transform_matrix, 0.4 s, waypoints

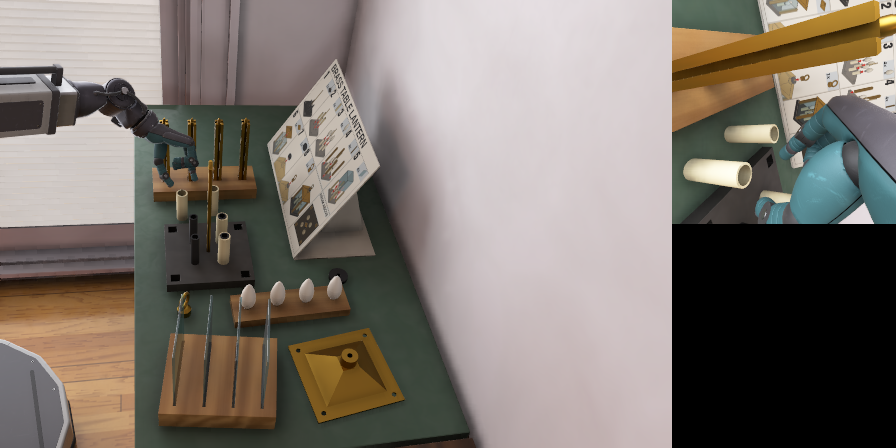R 634 76 898, 7 -55 -83, 99 14 -1, 22, tips 15 19 122, 15 76 123, 6 36 87, -9 31 78, -18 32 70. Base. Camera 348 -1104 1906, 38 63 -67, 91 -39 15
matrix: -0.125 0.990 0.068 0.634 0.824 0.141 -0.548 0.076 -0.552 -0.012 -0.834 0.898; gripper: 0.022; thumb: 0.015 0.019 0.122; index: 0.015 0.076 0.123; middle: 0.006 0.036 0.087; ring: -0.009 0.031 0.078; little: -0.018 0.032 0.070
base: 0.000 0.000 0.000

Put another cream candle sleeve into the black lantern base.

matrix: -0.119 0.991 0.066 0.632 0.824 0.136 -0.551 0.076 -0.555 -0.011 -0.832 0.880; gripper: 0.021; thumb: 0.016 0.020 0.122; middle: 0.006 0.036 0.086
